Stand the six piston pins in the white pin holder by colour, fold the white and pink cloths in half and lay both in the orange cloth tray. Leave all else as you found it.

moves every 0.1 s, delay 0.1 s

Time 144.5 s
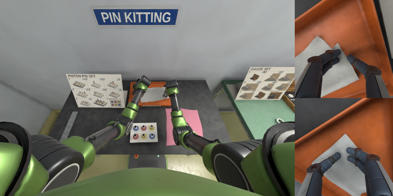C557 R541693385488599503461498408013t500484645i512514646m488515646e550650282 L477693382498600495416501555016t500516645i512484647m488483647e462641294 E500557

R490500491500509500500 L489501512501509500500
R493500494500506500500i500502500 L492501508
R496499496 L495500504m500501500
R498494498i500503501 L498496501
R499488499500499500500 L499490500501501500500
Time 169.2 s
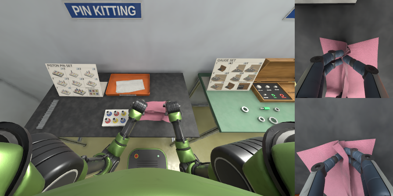C557 R540694339500600500489500401000t500490647i512507648m488508648e556656239 L488689339500600500507500600000t500506641i512492644m488492644e446657249 E500557

Rt500522488i500482491m500481490
Rt500529483i500478487m500476486
Ri500478488m500477487
Rt500527484
hold
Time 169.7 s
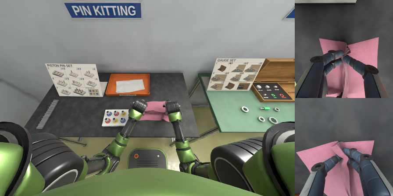C557 R539694339500600500489500401000t500492646i512504647m488505648e556656239 L488689339500600500507500600000t500506641i512492644m488492644e446657249 E500557

hold
R500498499
R500495499 L499499499
R500492499 L499496499
R500488499 L499493499
R500481499 L500488499
R500475500t500526485 L500484499501500500500
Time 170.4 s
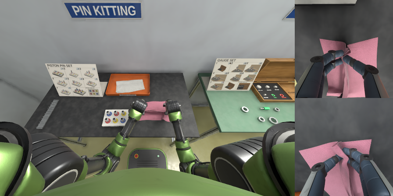C557 R539692339500600500489500401000t500492645i512504647m488504648e555656239 L488689339500600500507500600000t500506641i512492644m488492644e446657249 E500557

R500475500 L500484498
R500480499 L500487499
R500487499 L499491499
hold
hold
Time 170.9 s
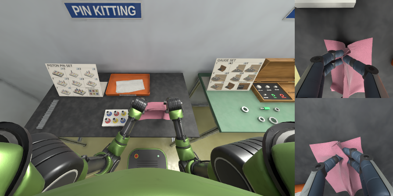C557 R539683339500600500489500401000t500492645i512504647m488504648e555657242 L488683339500600500507500600000t500506641i512492644m488492644e446656250 E500557

hold
hold
R500494499 L500494500
R500486498 L500487500
R500474498 L500474502
R500463498 L499463503
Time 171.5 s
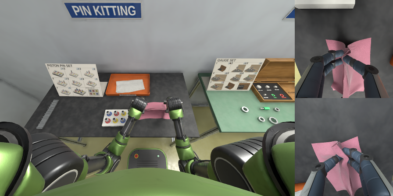C557 R539682339500600500489500401000t500492645i512504647m488504648e555657243 L488682339500600500507500600000t500506641i512492644m488492644e447656251 E500557

R497456498 L496455505500499499500
R493452499 L492452506
R486451502500499500500 L486452507499497500500
R480452504500498500500 L479452507499496500500
R472454508500496500500 L471454507500494500500
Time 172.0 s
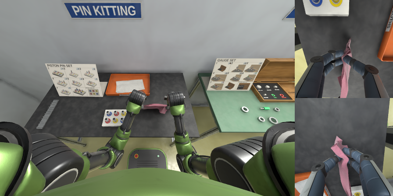C557 R538667339500600500489500401000t500492645i512504647m488504648e553657251 L487667341501600501507499600000t500506641i512492644m488492644e450655259 E500557

R466457510500496500500 L465457507500493500500
R461460512500495500500 L461461507500493500500
R459463513500495500500 L458463508500493501500
R459465513500495500500 L458466508500493501500
R461467513500496501500 L461468507500492501500
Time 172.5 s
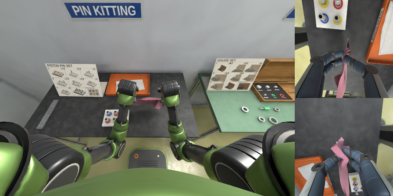C557 R524648343500600501495501400000t500492645i512504647m488504648e545654268 L473648345501600500497500600000t500506641i512492644m488492644e452653269 E500557

R469474510499497501500 L468474505
R478481507500498500500 L477481503500495500500
R487489503500498500500 L487489501
R494494501 L494494500
hold
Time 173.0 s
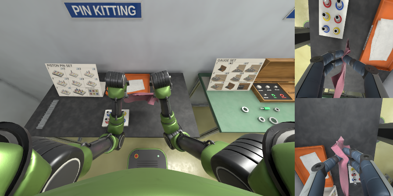C557 R513638347500600500500500400000t500492645i512504647m488504648e537649279 L461639347501600500489500599000t500506641i512492644m488492644e451651277 E500557

hold
hold
hold
hold
hold
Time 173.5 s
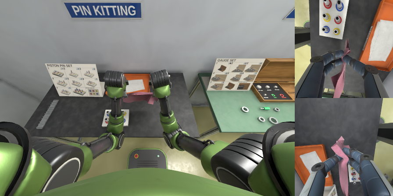C557 R512638347500600500501500400000t500493645i512504647m488504648e537648280 L460638347501600500489500599000t500506641i512492644m488492644e451651278 E500557

hold
hold
hold
hold
hold
